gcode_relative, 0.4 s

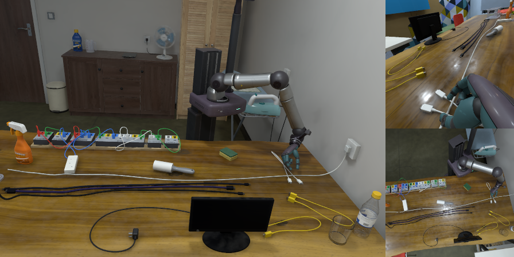R 561 200 800, 68 -14 -72, -19 -98 0, 17, tips 15 25 124, 16 69 125, 6 44 75, -10 40 66, -21 39 60. Base. Camera 1432 -1001 1647, -77 47 -43, 49 87 7

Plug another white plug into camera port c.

G91 G1 X16.9 Y-3.2 Z-0.1 A0.0 B0.0 C0.0 S16.9
